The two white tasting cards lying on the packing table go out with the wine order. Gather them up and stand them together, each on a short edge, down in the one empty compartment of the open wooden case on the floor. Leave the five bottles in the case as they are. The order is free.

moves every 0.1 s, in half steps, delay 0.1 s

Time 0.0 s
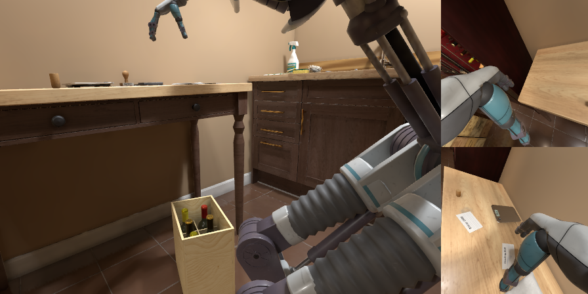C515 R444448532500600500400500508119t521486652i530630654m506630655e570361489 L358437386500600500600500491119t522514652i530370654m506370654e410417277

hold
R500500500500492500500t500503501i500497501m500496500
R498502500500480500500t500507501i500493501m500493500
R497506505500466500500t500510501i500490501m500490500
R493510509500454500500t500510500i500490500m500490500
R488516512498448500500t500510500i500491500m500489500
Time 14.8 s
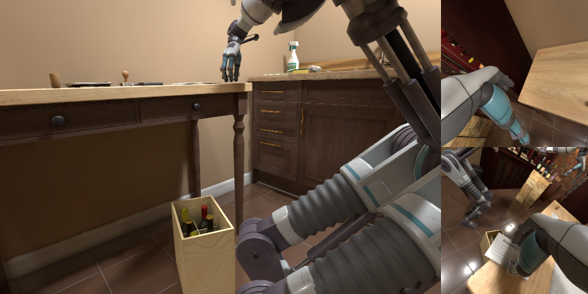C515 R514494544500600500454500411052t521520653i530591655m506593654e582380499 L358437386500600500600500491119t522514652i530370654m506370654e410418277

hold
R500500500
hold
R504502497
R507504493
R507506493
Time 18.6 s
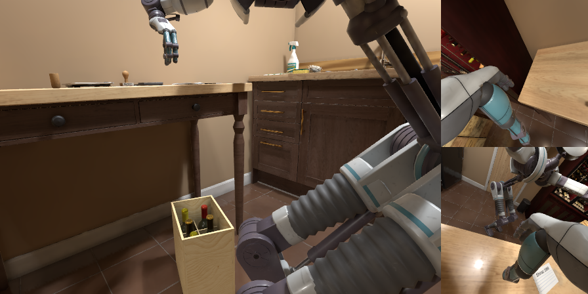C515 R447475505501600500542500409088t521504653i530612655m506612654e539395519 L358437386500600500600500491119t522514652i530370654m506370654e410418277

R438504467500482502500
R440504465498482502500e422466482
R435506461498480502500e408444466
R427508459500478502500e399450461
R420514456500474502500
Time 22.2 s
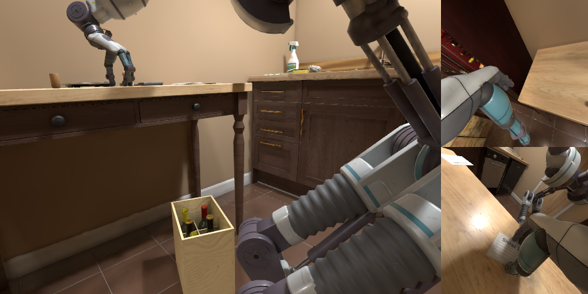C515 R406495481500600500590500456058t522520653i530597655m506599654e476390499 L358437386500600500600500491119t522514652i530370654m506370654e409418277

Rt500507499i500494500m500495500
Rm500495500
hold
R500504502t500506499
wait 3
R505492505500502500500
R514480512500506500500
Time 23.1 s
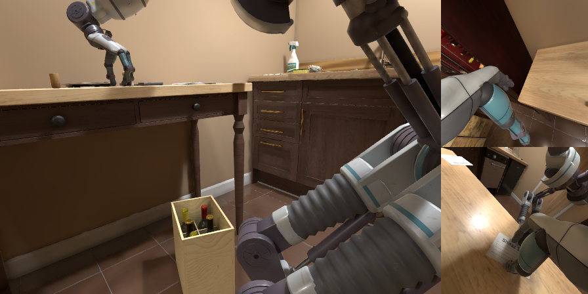C515 R406495481500600500590500455052t522522653i530593655m506596654e476390500 L358437386500600500600500491119t522514652i530370654m506370654e409418277

R536468525500524502500
R558464536500542500500
R574468545500546500500
R576474549500540500500 L502498502
R579482551500536498500
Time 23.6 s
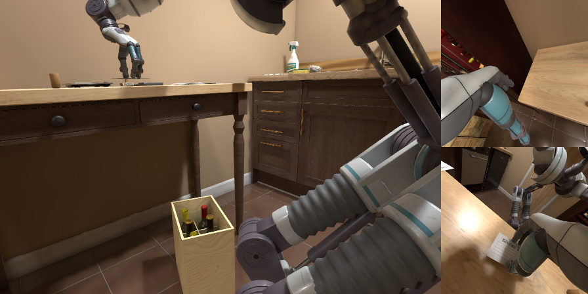C515 R417487488500600500576501435052t522522653i530593655m506596654e493389508 L358437386500600500600500491119t522514652i530370654m506370654e410418276

R579486551500532498500 L498502500
R574490549500528498500
R570490546500526498500e587502515
R572492546500526498500e572466493
R574490547502526498500e573462487
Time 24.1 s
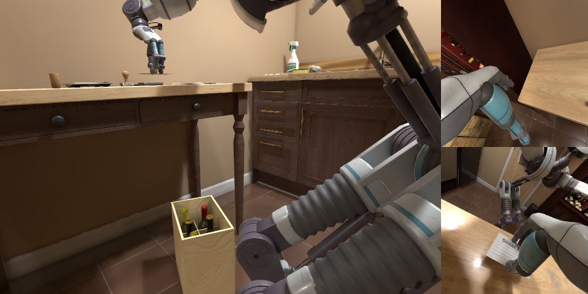C515 R437484501499600500554500416052t522522653i530593655m506596654e522393517 L358437386500600500600500491119t522514652i530370654m506370654e409418276

R576492549502526498500e577474488
R579496551500526498500e575476487
R581496554500526498500
R581496552502526498500
R581498552502526498500
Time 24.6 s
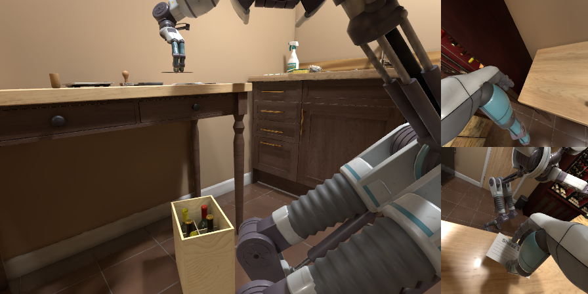C515 R460482516499600500529500404052t522522653i530593655m506596654e546384512 L358437386500600500600500491119t522514652i530370654m506370654e410418277

R579498551502526498500
R579500553500528498500
R579502553500528500500 L500500502
R579504553502530500500
R581504550502530498500
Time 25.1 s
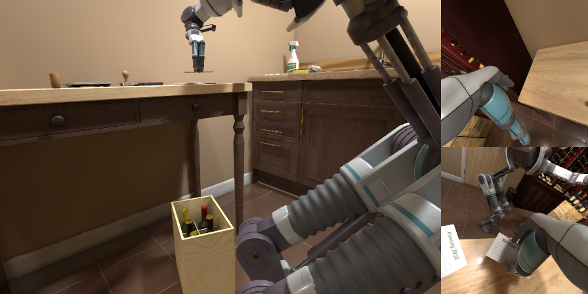C515 R481483530499600500503500400052t522522653i530593655m506596654e560377506 L358437386500600500600500491119t522514652i530370654m506370654e409418277

R581506550502532498500
R579510551500536498500
R577514551500542500500
R572518548502546500500e542498483
R558520538502542498500
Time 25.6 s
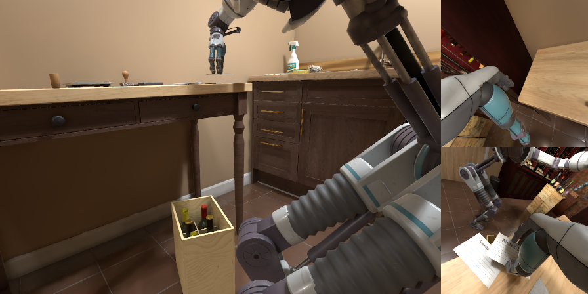C515 R500485542499600499473499404052t522522653i530593655m506596654e568375502 L358437386500600500600500491119t522514652i530370654m506370654e409418277

R536520521500532498500
R513514508500518500500
R503506504
hold
hold
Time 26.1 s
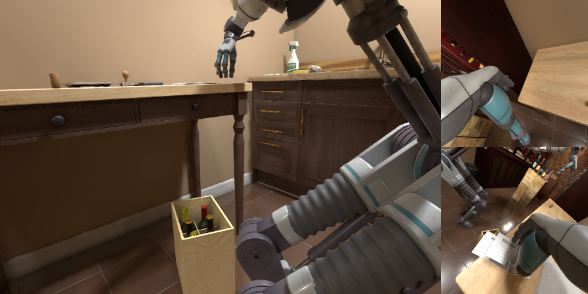C515 R508489548500600500450499413052t522522653i530593655m506596654e574375500 L358437386500600500600500491119t522514652i530370654m506370654e409418277

hold
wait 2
R497500496
hold
R498500498
hold
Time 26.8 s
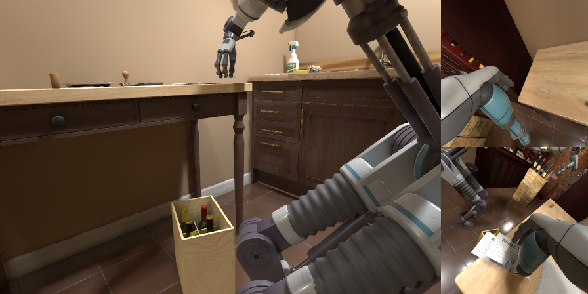C515 R508489547500600500451500413052t522522653i530593655m506596654e573375500 L358437386500600500600500491119t522514652i530370654m506370654e410418277

hold
R521506491
R537512480
R539518480
R528522486
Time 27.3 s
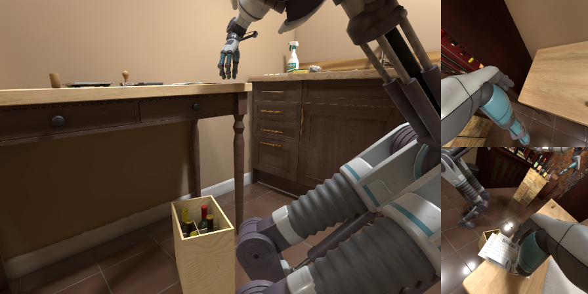C515 R513491545500600500451500413052t522522653i530593655m506596654e575374498 L358437386500600500600500491119t522514652i530370654m506370654e410418277

R513522494
R502516500
R500510500
hold
hold
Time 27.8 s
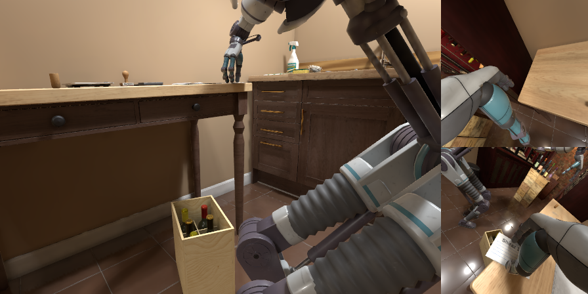C515 R515494543500600500451500413052t522522653i530593655m506596654e577375498 L358437386500600500600500491119t522514652i530370654m506370654e410418277

hold
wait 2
R500502500502500500500
hold
hold
R500500502
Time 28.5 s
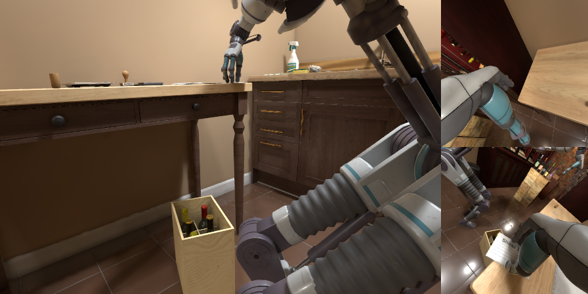C515 R515494543500600500451500413052t522522653i530593655m506596654e577375498 L358437386500600500600500491119t522514652i530370654m506370654e410418277

R501498504t500502500i500501500m500500499
R503496506t500492501i500510500m500508500
R503494506t500483500i500518500m500514500
R503492504t500482500i500517500m500514500
R500490502i500510500m500511500
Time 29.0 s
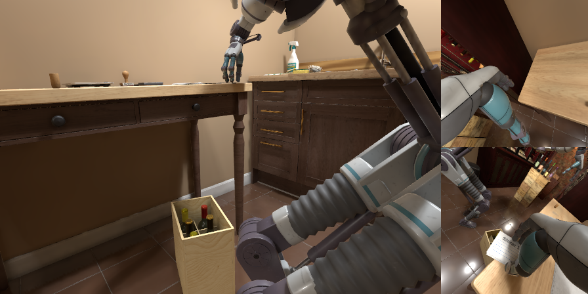C515 R516494544500600500451500413075t522511653i530607655m506607654e577374497 L358437386500600500600500491119t522514652i530370654m506370654e410418277

R500484500m500504500
R500480500t500499500
R500478500m500499500
R500482500
R500490500m500499500
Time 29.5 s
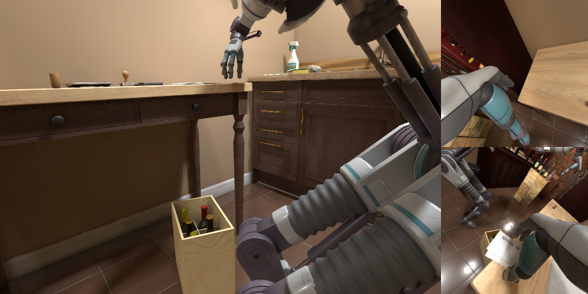C515 R516489544500600500451500413089t521504653i530613655m506613654e577372496 L358437386500600500600500491119t522514652i530370654m506370654e410418277

hold
hold
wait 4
R502500502
Re504504499
R500500500
